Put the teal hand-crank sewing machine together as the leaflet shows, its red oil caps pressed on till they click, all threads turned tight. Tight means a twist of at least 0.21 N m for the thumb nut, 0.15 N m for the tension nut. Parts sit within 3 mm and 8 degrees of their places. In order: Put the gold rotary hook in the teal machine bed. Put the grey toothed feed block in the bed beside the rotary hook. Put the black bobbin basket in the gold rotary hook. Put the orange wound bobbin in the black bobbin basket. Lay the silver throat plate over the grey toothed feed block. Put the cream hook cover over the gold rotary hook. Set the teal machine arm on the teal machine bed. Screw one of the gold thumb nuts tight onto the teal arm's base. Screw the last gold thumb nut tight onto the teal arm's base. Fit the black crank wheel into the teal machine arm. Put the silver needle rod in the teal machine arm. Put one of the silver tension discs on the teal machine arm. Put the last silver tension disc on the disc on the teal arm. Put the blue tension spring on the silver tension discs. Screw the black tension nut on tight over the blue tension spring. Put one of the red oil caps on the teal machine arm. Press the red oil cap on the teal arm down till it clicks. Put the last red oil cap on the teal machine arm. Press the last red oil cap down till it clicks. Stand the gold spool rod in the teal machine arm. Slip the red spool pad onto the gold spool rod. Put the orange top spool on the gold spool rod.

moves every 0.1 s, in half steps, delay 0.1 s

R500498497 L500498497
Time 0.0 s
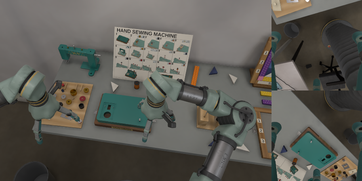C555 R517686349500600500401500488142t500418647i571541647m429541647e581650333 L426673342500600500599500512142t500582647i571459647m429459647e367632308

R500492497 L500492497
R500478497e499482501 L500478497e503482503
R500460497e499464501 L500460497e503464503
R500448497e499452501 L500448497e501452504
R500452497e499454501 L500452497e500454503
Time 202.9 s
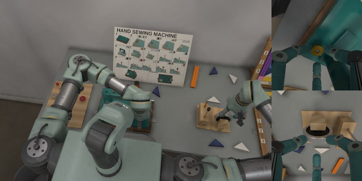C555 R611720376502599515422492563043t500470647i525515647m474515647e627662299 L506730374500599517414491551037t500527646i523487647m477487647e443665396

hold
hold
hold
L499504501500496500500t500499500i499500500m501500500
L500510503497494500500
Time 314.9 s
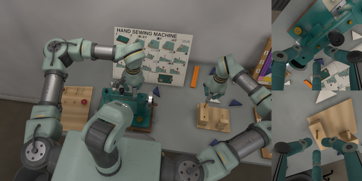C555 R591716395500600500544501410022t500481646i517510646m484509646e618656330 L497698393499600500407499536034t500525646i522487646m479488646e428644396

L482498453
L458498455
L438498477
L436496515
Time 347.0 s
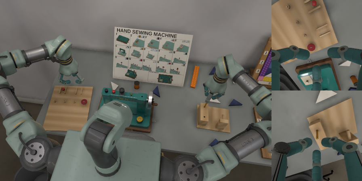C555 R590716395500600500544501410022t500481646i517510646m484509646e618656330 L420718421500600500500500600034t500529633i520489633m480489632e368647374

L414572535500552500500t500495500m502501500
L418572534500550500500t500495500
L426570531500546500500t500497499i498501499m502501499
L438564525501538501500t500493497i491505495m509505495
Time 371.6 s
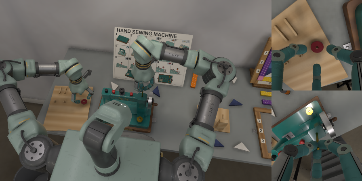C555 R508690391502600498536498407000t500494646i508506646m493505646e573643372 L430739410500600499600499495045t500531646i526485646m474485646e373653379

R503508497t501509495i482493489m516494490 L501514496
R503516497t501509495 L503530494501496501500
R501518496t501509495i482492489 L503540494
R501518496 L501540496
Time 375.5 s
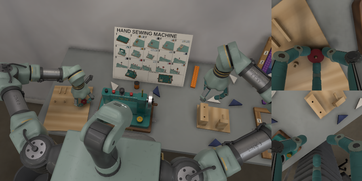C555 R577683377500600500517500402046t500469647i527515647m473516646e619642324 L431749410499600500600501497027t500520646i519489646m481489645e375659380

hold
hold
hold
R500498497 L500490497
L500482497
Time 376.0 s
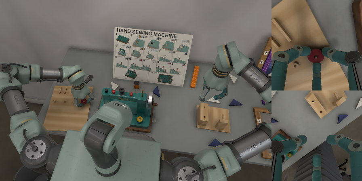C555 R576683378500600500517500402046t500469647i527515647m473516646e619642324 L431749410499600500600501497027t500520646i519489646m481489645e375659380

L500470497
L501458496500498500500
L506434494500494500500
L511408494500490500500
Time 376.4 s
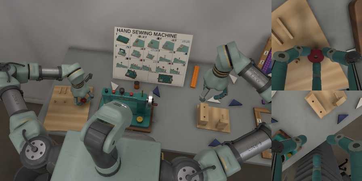C555 R577683378500600500517500402046t500469647i527515647m473516646e619642324 L431745409499600500600501498027t500520646i519489646m481489645e374657380

L521384493500484500500
L531368492500480500500
L544362487500478500500
L555360485500476500500
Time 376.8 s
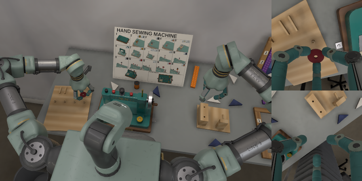C555 R576683378500600500517500402046t500469647i527515647m473516646e619642324 L434728409499600501600501506027t500520646i519489646m481489645e374649379

L567364482500476500500
L576370480500476500500
L589380476500476500500
L599390475500476500500
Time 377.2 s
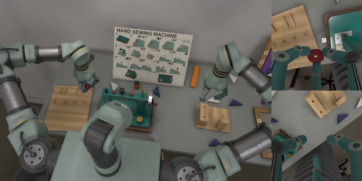C555 R577683378500600500517500402046t500469647i527515647m473516646e619642324 L445707406499600501598500519027t500520646i519489646m481489645e379637380

L610400472499476499500
L619412469499476499500
L626424468499478499500
L632434465500476500500
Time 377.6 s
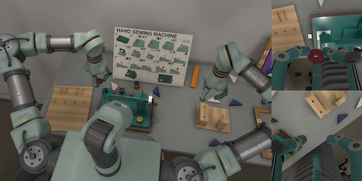C555 R577683378500600500517500402046t500469647i527515647m473516646e619642324 L462692402499600500595500532027t500520646i519489646m481489645e392628384

L636446464500476500500
L639458464500476500500
L640470462500478500500
L639482464500478500500
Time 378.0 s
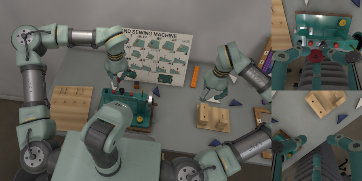C555 R577683378500600500517500402046t500469647i527515647m473516646e619642324 L483683397499600500590501544027t500520646i519489646m481489645e411622388

L627492466501480499500
L610502469500482497500
L582508478
L554510483
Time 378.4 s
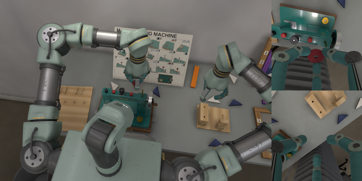C555 R577683378500600500517500402046t500469647i527515647m473516646e619642324 L504682392499600500585501553027t500520646i519489646m481489645e432620389

L527508490
hold
hold
hold
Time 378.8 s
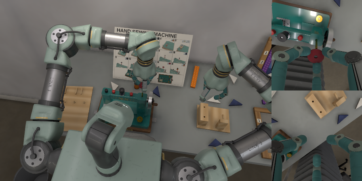C555 R577683378500600500517500402046t500469647i527515647m473516646e619642324 L509684391499600500584500554027t500520646i519489646m481489645e438622389

hold
L499506499
L499516499
L499528499
L499534499
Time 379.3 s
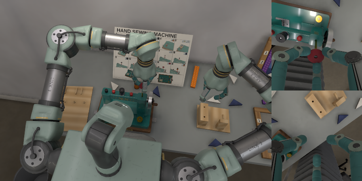C555 R577683377500600500517500402046t500469647i527515647m473516646e619642324 L509685391500600500584500554027t500520646i519489646m481489645e439623389

L497534497
L497528497t500490496m513508494
L497522497i484508492
L497514497
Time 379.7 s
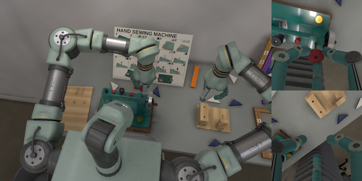C555 R577683378500600500517500402046t500469647i527515647m473516646e619642324 L509691391500600500584500554027t500520646i519489646m481489645e439626391

L497508497
hold
Li486509493m515506494
hold
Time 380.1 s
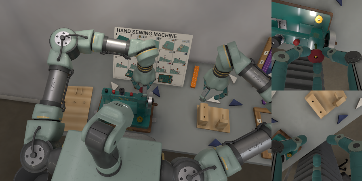C555 R577683378500600500517500402046t500469647i527515647m473516646e619642324 L509692391500600500584500554027t500521646i518489645m480490646e439627391

hold
hold
hold
L496498499
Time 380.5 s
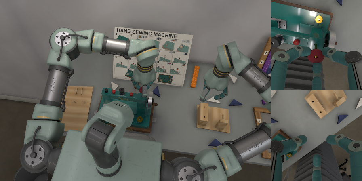C555 R577683378500600500517500402046t500469647i527515647m473516646e619642324 L509692391500600500584500554027t500521646i519489645m481489646e439627391

hold
hold
L497504497
L497512497
L497528497
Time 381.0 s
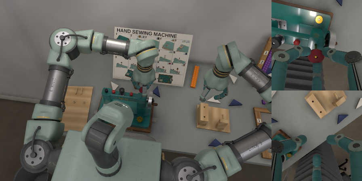C555 R577683378500600500517500402046t500469647i527515647m473516646e619642324 L509693391500600500584500554027t500521646i519489645m481489646e439627391

L497542497
L497546497
L497542497
L497530497
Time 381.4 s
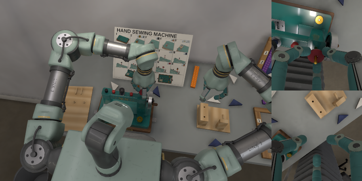C555 R577683378500600500517500402046t500469647i527515647m473516646e619642324 L509698391500600500584500554027t500521646i519489645m481489646e439631393

L497520497t500492497i489506495m511506495
Lt500497499i496502499m504502499
Lt500501500i501500500m499500500
Lt500502500i502499500m498499500
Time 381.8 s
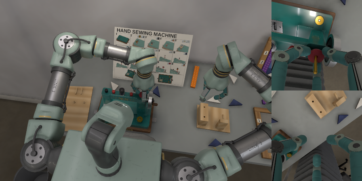C555 R577683378500600500517500402046t500469647i527515647m473516646e619642324 L509703391500600500584500554028t500521646i520489646m480489646e439634393

Lt500503500i503499500m497498500
Lt500503500i502499500
hold
Lt500503500i501499500m499499500
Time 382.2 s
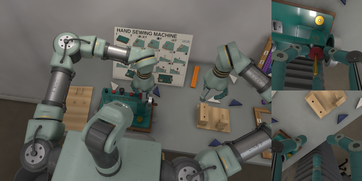C555 R577683378500600500517500402046t500469647i527515647m473516646e619642324 L509703391500600500584500554034t500524646i522488646m478488646e439634393

Lm499499500
hold
L499496499t500501500i501499500
L499488499
L499478499
L497456497
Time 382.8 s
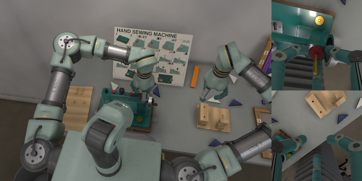C555 R577683378500600500517500402046t500469647i527515647m473516646e619642324 L509702391500600500584500554038t500527646i524487646m476487646e439634393

L497436497t500505500i504497500m496497500
L497426497t500513500i511493500m488493500
L494430497t500515500i513492500m487492500
L480446500
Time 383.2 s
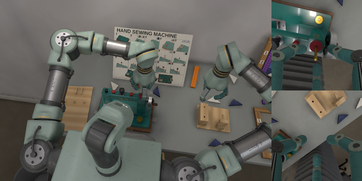C555 R577683378500600500517500402046t500469647i527515647m473516646e619642324 L509693391500600500584500554053t500535646i529483646m471483647e439629392

L460462503
L428472507
L398478508
L373482511
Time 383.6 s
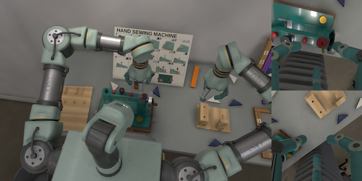C555 R577683378500600500517500402046t500469647i527515647m473516646e619642324 L501687392500600500584500554070t500543646i537478646m463478646e430623390

L357488512
L349492512
L347496514
L346498512
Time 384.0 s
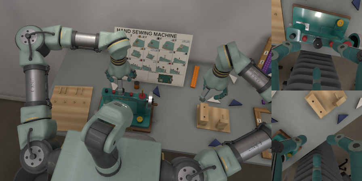C555 R577683378500600500517500402046t500469647i527515647m473516646e619642324 L481686394500600500584500554070t500543646i537478646m463478646e414623389

L346500512
L346502512
L346502512
L346504512
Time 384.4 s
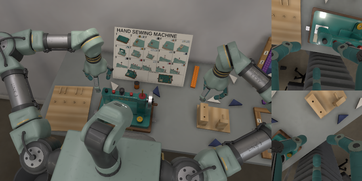C555 R577683378500600500517500402046t500469647i527515647m473516646e619642324 L458686397500600500584500554070t500543646i537478646m463478646e391624382

L347506514
L347510514
L351512512
L363514512
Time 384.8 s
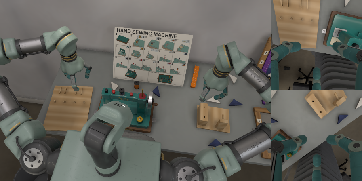C555 R577683378500600500517500402046t500469647i527515647m473516646e619642324 L431688400500600500584500554070t500543646i537478646m463478646e368629368

L381516508e435522438
L411514507
L441512503
L467508501
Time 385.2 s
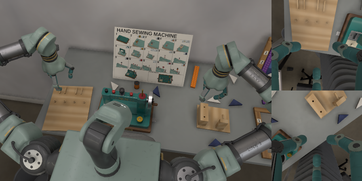C555 R576683378500600500517500402046t500469647i527515647m473516646e619642324 L416690401500600500584500554070t500543646i537478646m463478646e359632360

hold
hold
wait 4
L501496499
hold
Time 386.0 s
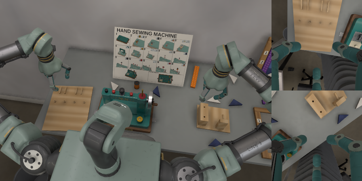C555 R576683378500600500517500402046t500469647i527515647m473516646e619642324 L413691401500600500584500554070t500543646i537478646m463478646e357633358

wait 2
R492496503
R483496511 L500498497
R465502524
R449512539
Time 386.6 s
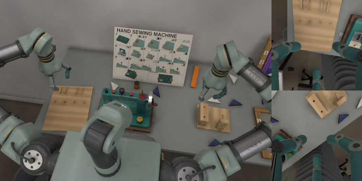C555 R575683379500600500517500402046t500469647i527515647m473516646e619642325 L413691401500600500584500554070t500543646i537478646m463478646e357633358

R428528555503500500500
R414542566506500500500
R404552573
R399560575506500500500 L500498497
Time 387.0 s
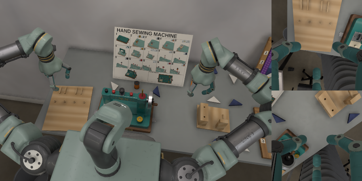C555 R565688387500600501517501402046t500469647i527515647m473516646e614643336 L413691402500600500584500554070t500543646i537478646m463478646e357633358

R399562575507500499500
R401566576
R402568575508500500500
R402570575
